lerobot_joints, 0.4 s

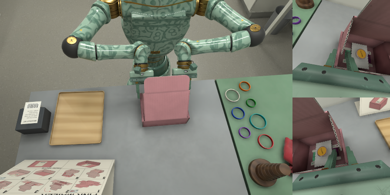R joints 105 33 -101 130 71 -107 134, 518 -97 115, 75 2 -66, 3 -100 0, 30. L joints 112 32 -108 131 75 -105 140, 512 108 118, 74 3 -67, 2 -100 -1, 30. Torso joints 260. Base. Camera 926 -115 911, -45 4 -89, 6 100 2
{"right_j1.pos": 104.5, "right_j2.pos": 32.8, "right_j3.pos": -101.4, "right_j4.pos": 129.8, "right_j5.pos": 71.3, "right_j6.pos": -106.6, "right_j7.pos": 134.1, "right_grip.pos": 27, "left_j1.pos": 112.1, "left_j2.pos": 31.5, "left_j3.pos": -108.0, "left_j4.pos": 130.6, "left_j5.pos": 75.2, "left_j6.pos": -104.9, "left_j7.pos": 139.9, "left_grip.pos": 27, "t1.pos": 260.4, "forward.pos": 0.0, "left.pos": 0.0, "turn_left.pos": 0.0}

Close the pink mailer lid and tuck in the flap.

{"right_j1.pos": 111.4, "right_j2.pos": 33.0, "right_j3.pos": -97.3, "right_j4.pos": 132.0, "right_j5.pos": 89.1, "right_j6.pos": -107.6, "right_j7.pos": 132.0, "right_grip.pos": 27, "left_j1.pos": 117.7, "left_j2.pos": 33.4, "left_j3.pos": -104.1, "left_j4.pos": 132.4, "left_j5.pos": 91.0, "left_j6.pos": -103.3, "left_j7.pos": 135.8, "left_grip.pos": 27, "t1.pos": 260.5, "forward.pos": 0.1, "left.pos": 0.0, "turn_left.pos": 0.0}
